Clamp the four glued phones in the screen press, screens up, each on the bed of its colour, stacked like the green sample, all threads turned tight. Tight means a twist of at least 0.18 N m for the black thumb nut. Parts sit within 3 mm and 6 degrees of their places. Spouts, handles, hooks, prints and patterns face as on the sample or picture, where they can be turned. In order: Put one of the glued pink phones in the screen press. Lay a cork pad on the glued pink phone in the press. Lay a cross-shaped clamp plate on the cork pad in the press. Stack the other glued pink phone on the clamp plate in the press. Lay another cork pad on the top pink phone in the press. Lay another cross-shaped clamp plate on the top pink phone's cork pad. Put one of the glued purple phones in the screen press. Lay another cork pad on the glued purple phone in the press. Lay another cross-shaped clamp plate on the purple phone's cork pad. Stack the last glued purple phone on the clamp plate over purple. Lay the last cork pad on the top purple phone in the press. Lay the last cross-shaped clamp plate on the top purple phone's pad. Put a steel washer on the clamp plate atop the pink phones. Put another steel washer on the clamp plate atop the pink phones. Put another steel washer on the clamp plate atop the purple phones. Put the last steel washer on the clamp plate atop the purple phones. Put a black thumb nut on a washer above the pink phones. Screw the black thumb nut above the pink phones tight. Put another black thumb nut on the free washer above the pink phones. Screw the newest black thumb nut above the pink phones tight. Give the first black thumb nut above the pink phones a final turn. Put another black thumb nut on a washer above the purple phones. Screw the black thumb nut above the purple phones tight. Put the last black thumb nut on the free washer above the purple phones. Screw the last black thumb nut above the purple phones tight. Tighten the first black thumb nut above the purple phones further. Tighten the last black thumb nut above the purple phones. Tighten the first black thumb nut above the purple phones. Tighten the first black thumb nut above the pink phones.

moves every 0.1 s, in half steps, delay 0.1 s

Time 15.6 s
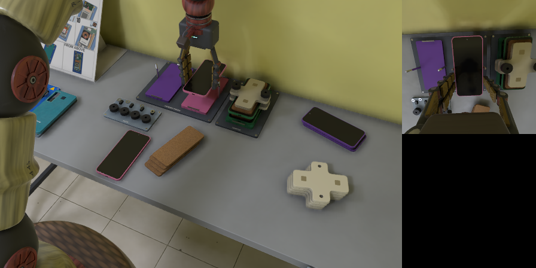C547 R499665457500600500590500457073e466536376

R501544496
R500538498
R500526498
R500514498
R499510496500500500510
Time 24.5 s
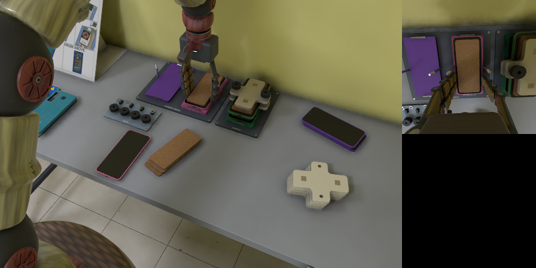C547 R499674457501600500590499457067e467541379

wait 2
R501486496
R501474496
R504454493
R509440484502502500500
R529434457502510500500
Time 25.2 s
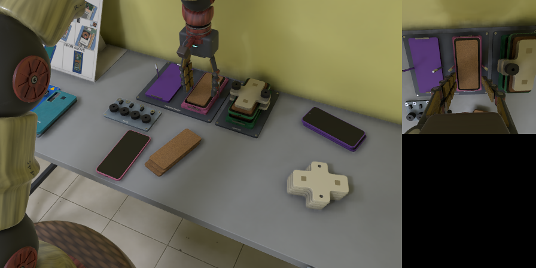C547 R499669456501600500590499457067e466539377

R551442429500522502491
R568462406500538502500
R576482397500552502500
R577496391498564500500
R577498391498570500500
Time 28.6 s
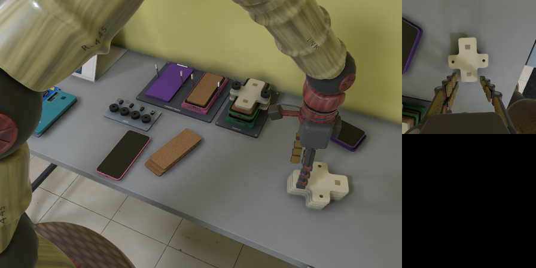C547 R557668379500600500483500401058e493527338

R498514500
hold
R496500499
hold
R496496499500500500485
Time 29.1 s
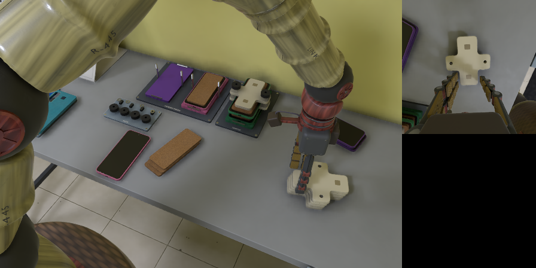C547 R557673379500600500483501401058e495529339

R498496500
hold
hold
hold
hold
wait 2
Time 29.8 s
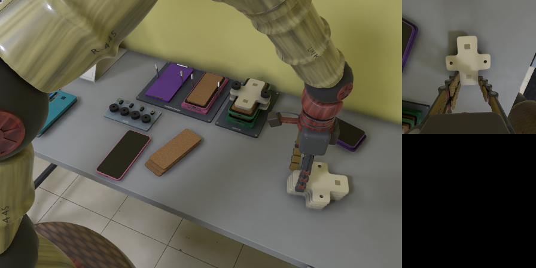C547 R557673379500600500483500401048e495529339

hold
hold
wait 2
R498490500
R498482500
R495462503
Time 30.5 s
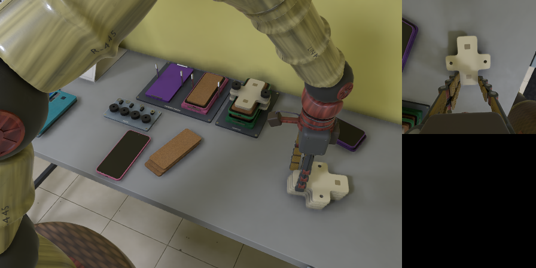C547 R557672379500600500483500401047e495529339

R488448510500498500500
R473436533500492500500
R454440558500484500500
R434458583500468500500
R422478594500452500500
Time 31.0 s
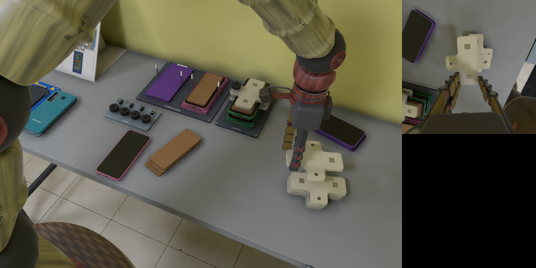C547 R551660387501600501491501400047e488523338

R416492601500436500500
R418496604502428500500
R418498602502424502500
R418498602502422502500
R418496602502422500500
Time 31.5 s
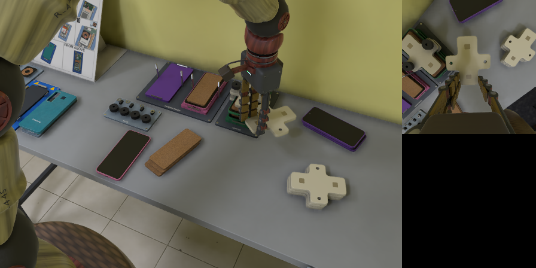C547 R530659412500600500546500411047e478523349

R418494602502426500500
R418496602502434500500
R420496602502442500500
R423500597502460500500
R429500590502478500500
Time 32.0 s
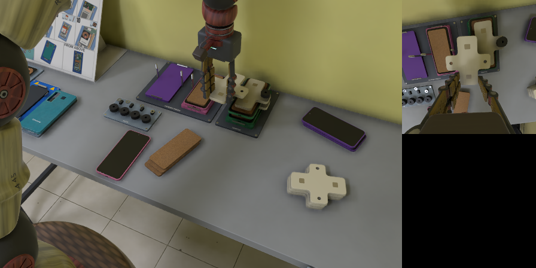C547 R511658436501600500585499448047e469527362

R443502572502490500500
R456506554
R475508532
R489508514
R498504502
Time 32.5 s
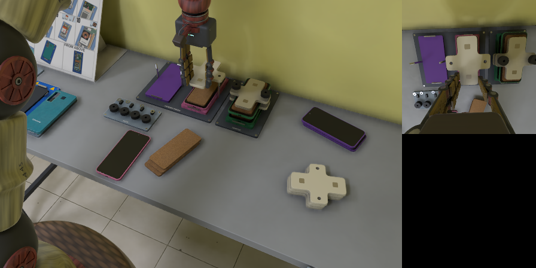C547 R497660453501600500591499458047e464532372

hold
hold
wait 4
R503496495
hold
R503496495
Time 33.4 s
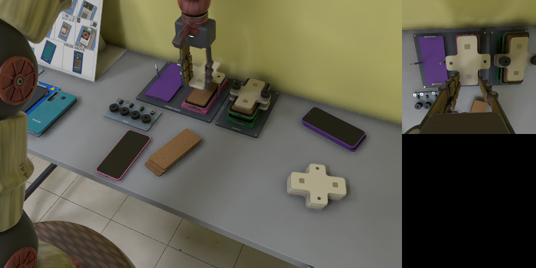C547 R497661454501600501590500457047e464533372

hold
hold
hold
R499498496
R499502496500502500500
R497504495
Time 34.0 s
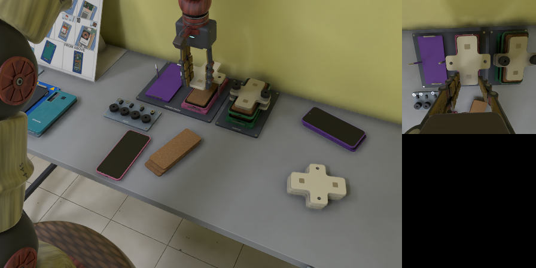C547 R497661453501600501590500457047e464533372

R499506496
R499508496
R501508496
R500508498502500500500
R500508498
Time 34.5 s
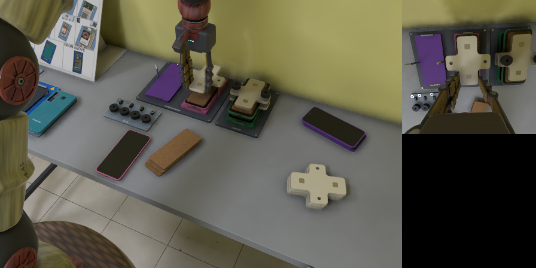C547 R497664453501600501590500457047e464534373

R501508496
R501508496
R500508498
R498508498
R498508498
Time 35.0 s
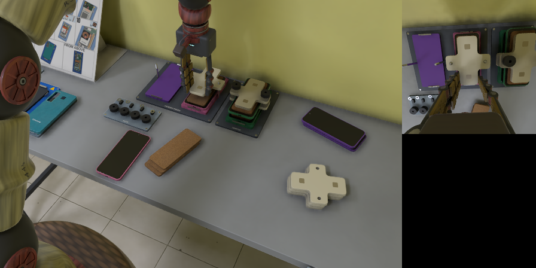C547 R497667453500600501590500457047e465535374

R501508496
R501508496
R500508498
R500508498
R500508498
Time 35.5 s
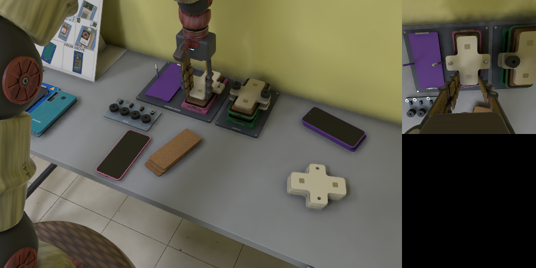C547 R497670453500600501590500457047e465537375

R501506496
R501506496
R501504496500500500510
hold
hold
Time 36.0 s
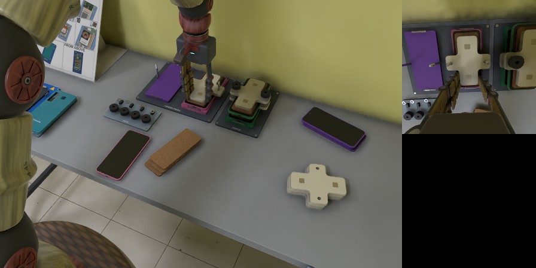C547 R497672453500600501590500457047e465538376

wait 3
R500496498
hold
hold
R500486498
R499474496
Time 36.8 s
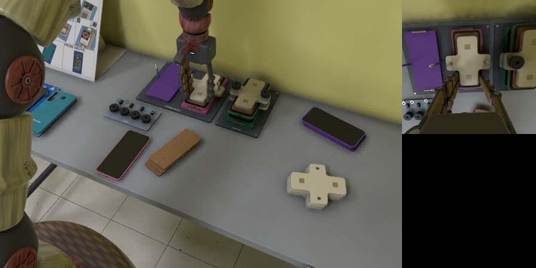C547 R497673453500600501590500457057e465538376

R492450490
R480438478
R457438452
R433454427500500500527
R414476409
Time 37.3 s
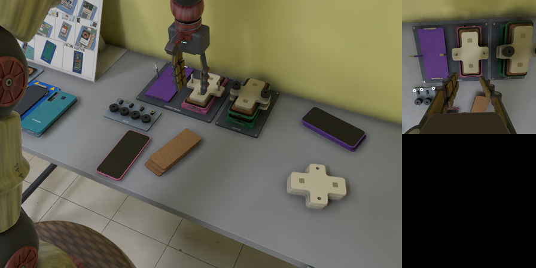C547 R491661447501600501590500457057e462530369

R408492402498500502500
R406508399
R408514402
R408518402498498502500
R410520402
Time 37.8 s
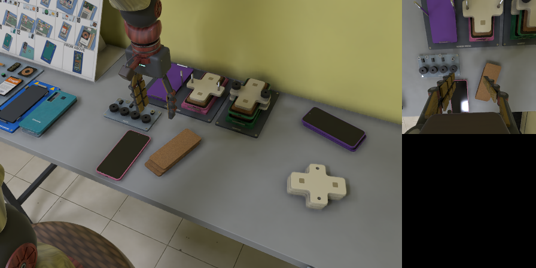C547 R469662423501600501590500456079e450517354

R411524405
R416530410
R433534427
R450536445
R471530470
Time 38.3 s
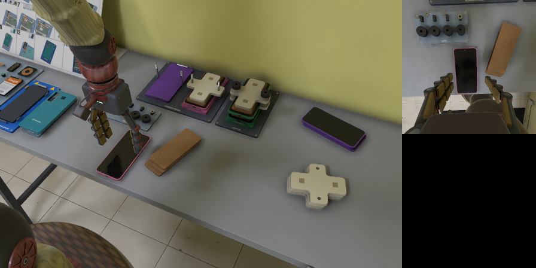C547 R450668403501600501590499457084e441513344

R489522485
R499512496
hold
hold
hold
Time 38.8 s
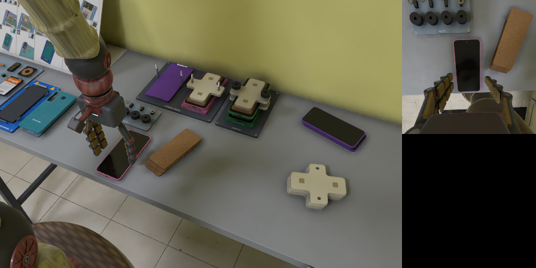C547 R446674399500600500590500457084e440515346

hold
R498504498
R498514498
R496526497
R498530498
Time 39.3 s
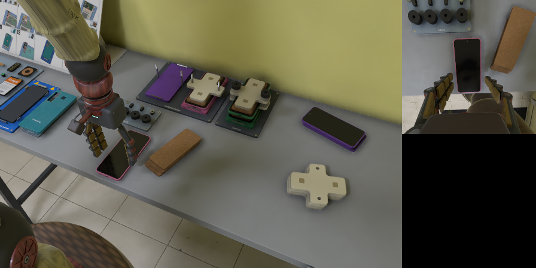C547 R446675399500600500590500457084e440516347

R499526496
R501516496
R501506496
hold
hold
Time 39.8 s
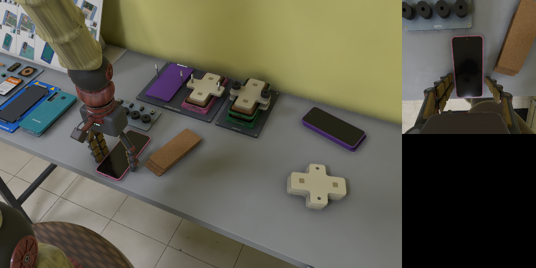C547 R446681399500600500590500457084e440519352

R500496498500502500483
hold
hold
hold
hold
hold
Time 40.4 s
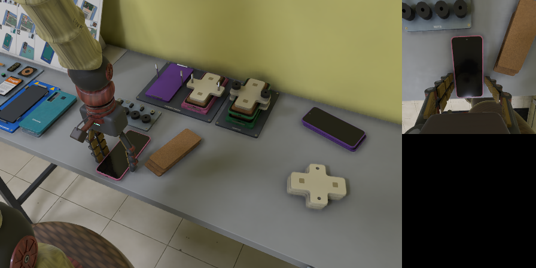C547 R446681399500600500590500457082e440519352

R501500496500500500500
hold
hold
hold
hold
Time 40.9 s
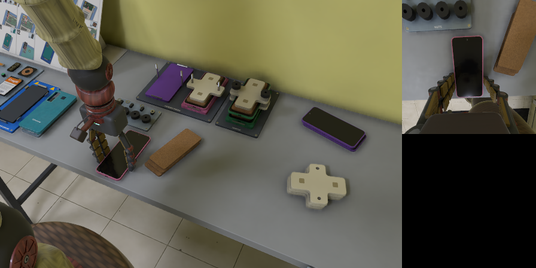C547 R446681399500600500590500457073e440519351

hold
R500496498
R500490498
R500474498
R502456500
R507436506
